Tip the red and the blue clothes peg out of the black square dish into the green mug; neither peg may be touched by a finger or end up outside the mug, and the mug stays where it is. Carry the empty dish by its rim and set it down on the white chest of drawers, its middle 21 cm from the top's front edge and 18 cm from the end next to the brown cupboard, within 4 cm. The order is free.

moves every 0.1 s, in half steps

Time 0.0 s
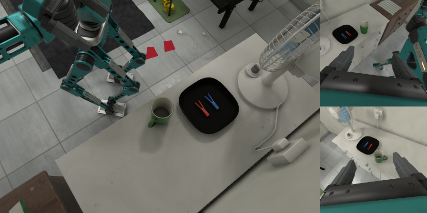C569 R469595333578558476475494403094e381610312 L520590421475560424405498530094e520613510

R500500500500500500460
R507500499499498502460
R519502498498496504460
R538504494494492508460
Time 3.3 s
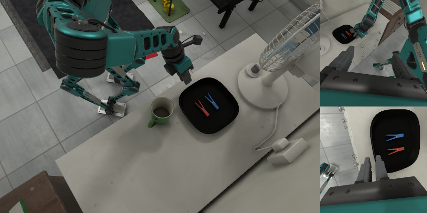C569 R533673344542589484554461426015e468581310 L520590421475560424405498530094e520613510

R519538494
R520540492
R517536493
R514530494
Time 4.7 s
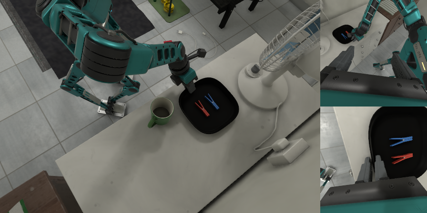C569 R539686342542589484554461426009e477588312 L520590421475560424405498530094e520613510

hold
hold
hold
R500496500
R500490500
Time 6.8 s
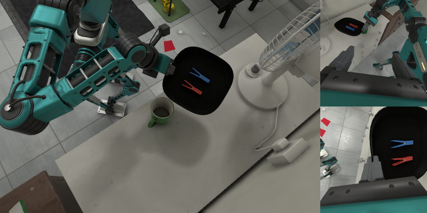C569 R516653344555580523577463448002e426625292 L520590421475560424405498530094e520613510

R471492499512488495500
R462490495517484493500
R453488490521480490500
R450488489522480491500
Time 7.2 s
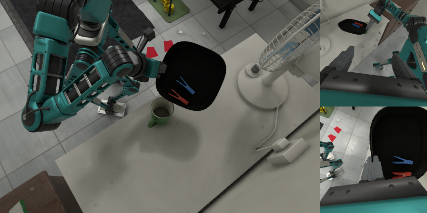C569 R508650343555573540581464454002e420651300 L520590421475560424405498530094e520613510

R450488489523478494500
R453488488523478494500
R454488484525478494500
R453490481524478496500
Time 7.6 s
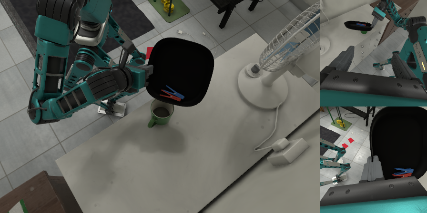C569 R497648341550561562587468462002e415663309 L520590421475560424405498530094e520613510

R453490481524478496500
R456492481525478499500
R457492479525478499500e481500506
R460492478527480500500e471486499
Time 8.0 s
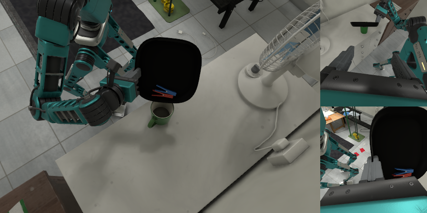C569 R487646337538547580592472472002e412666312 L520590421475560424405498530094e520613510

R463494480527484500500e470482497
R469496482524488501500e470482497
R473496487521490502500e474482498
R481496493515494501500e480486499
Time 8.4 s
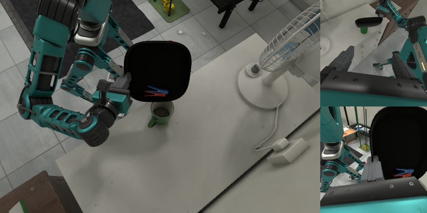C569 R480645333529531591595478477002e406662312 L520590421475560424405498530094e520613510

R490498497511498501500e484490501
R496498498
hold
hold
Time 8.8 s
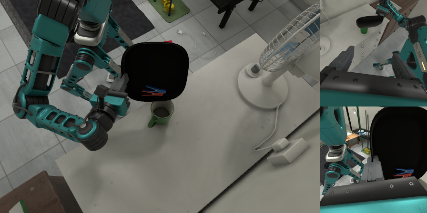C569 R479645332528527592595480477002e404661312 L520590421475560424405498530094e520613510

R500500500501500498500
R501498498504500497500
R501496498508500497500
R500494496513500500500
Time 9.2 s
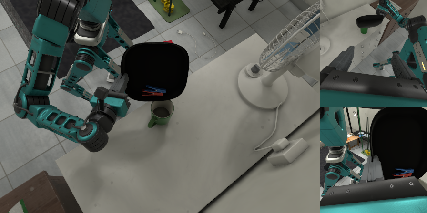C569 R479644332528523593595480477002e404661312 L520590421475560424405498530094e520613510

R500494491518500500500
R502494487521498499500
R503492486522498500500
R503492486522500500500
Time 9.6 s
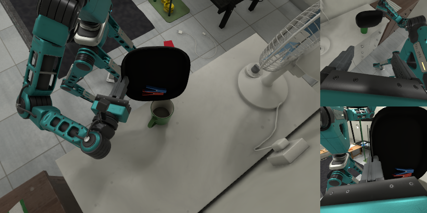C569 R479643329527509596596485475002e405663312 L520590421475560424405498530094e520613510

R500492487522500500500
R500492487520500501500
R502494487515500501500
R502494487515500501500
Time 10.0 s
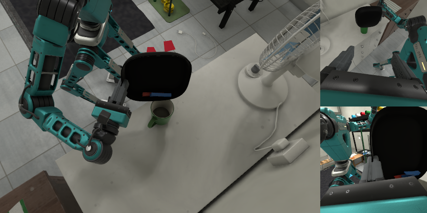C569 R479641326527496596596490473002e406664313 L520590421475560424405498530094e520613510

R502494487515500501500
R501496485513500500500
R502496483515500501500
R502494483515500501500
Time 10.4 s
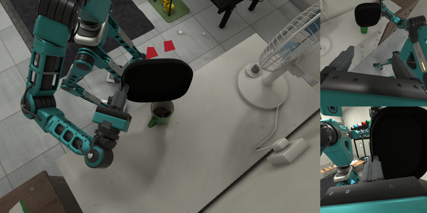C569 R480641322527485595596495472002e408665313 L520590421475560424405498530094e520613510

R502494483516500499500e502498496
R502496483516500499500e502498496
R502498483515500501500e504502500
R502496487511500501500e506504501
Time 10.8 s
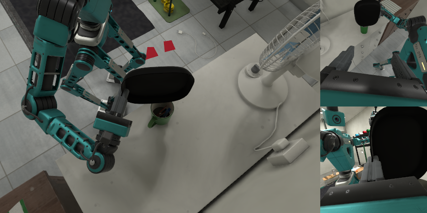C569 R480640319527475593596499472002e408665313 L520590421475560424405498530094e520613510

R501498494506500501500
R501498498
hold
R500498500501500498500
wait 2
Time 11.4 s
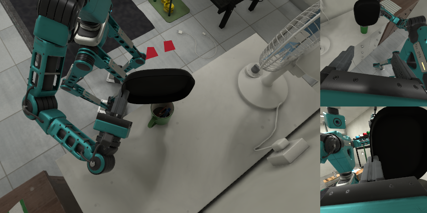C569 R480640318527473592596500472002e409665313 L520590421475560424405498530094e520613510

R498496504496500498500
R498492508490500497500
R496486509484502497500
R493484505479504497500
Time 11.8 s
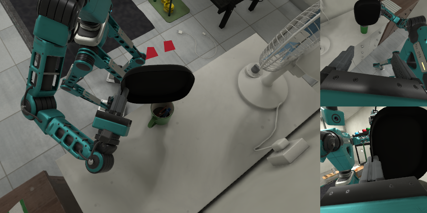C569 R480638319528480594596497471002e408664312 L520590421475560424405498530094e520613510

R490488502475508497500
R487490496470510497500
R484496488470512498500
R482502482470514498500
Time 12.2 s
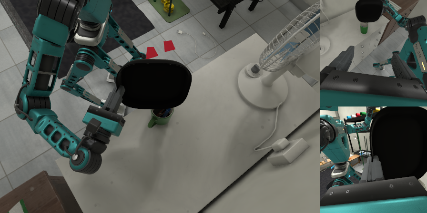C569 R477636318535501594593489466002e405661311 L520590421475560424405498530094e520613510

R482508478470514498500
R483510476470514498500e476480499
R486514475470514501500e473480500
R487520476470516501500
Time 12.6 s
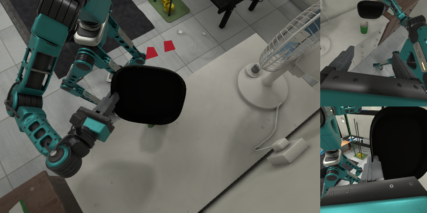C569 R473639313545522587589481459002e400657311 L520590421475560424405498530094e520613510

R491526473470516503500
R490530471470514503500
R491534469469514505500
R491536469471516506500
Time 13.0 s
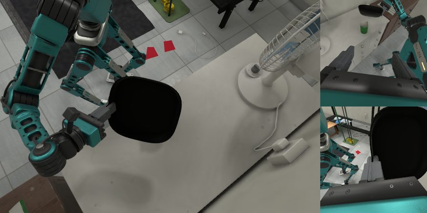C569 R471646306553543573585473454002e397657313 L520590421475560424405498530094e520613510

R492538467471516506500
R494540463470514507500
R496540462471514508500
R497540461471516508500
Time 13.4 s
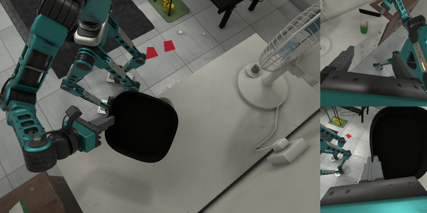C569 R470655299557561554581468451002e395658315 L520590421475560424405498530094e520613510

R494540457471516510500
R494540457472516511500
R495542455472514511500
R495542451471514513500
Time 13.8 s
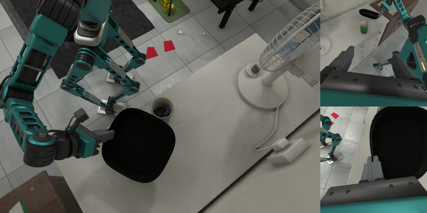C569 R469664289556576532578464449002e392658317 L520590421475560424405498530094e520613510

R494542448471516513500
R493544447473516514500e487490503
R492546445476516513500
R493544443479516512500
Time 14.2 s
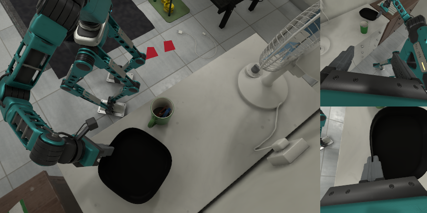C569 R468674277550586510576462447002e390656317 L520590421475560424405498530094e520613510

R494544448484514510500
R495542460488512505500
R497534474495508502500
R498524486497504501500
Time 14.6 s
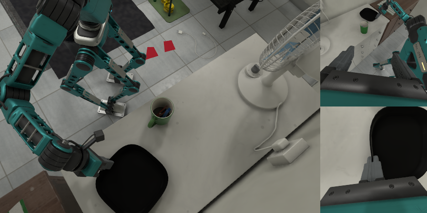C569 R466684268545589498573462443002e390656317 L520590421475560424405498530094e520613510

R499514493498502499500
R501508498
R500502500
hold
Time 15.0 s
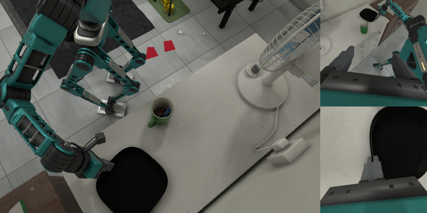C569 R466686267545589497573461443002e390657318 L520590421475560424405498530094e520613510

hold
R499500502500500500514
hold
hold
hold
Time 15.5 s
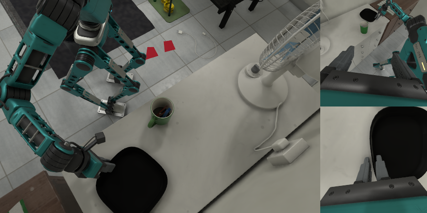C569 R466686267545589497573461443016e390657318 L520590421475560424405498530094e520613510

R500498500
R496492500
R491482500
R486470502
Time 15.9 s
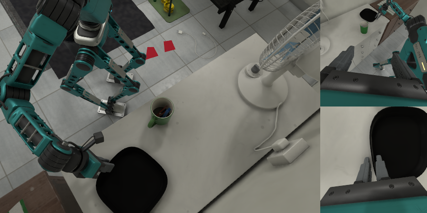C569 R465684267545589497573461443016e390656318 L520590421475560424405498530094e520613510

R479456503
R470442503
R468436502
R470438503
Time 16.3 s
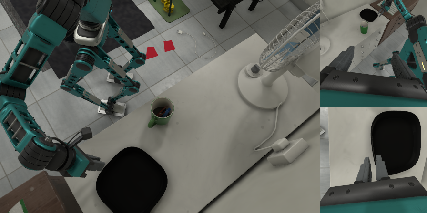C569 R459672267545589497573461443016e388653317 L520590421475560424405498530094e520613510

R477450502
R484466501
R490482502
R496494500
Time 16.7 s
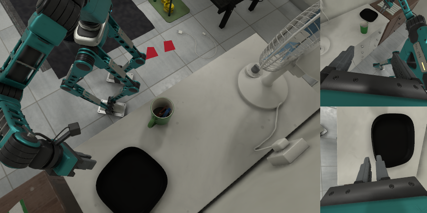C569 R455664268545589497573461443016e387651317 L520590421475560424405498530094e520613510

R500498500
hold
R500500500
hold
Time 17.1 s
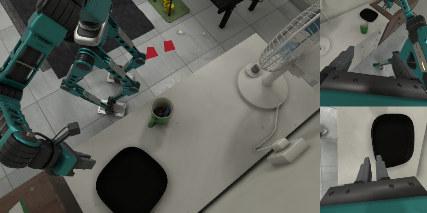C569 R455663268545589497573461443016e387651316 L520590421475560424405498530094e520613510

hold
hold
hold
hold
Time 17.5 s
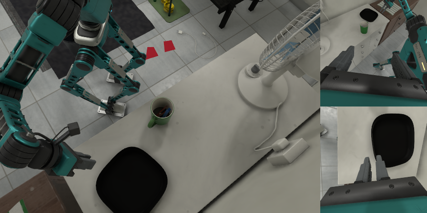C569 R455663268545589497573461443016e387651316 L520590421475560424405498530094e520613510

done
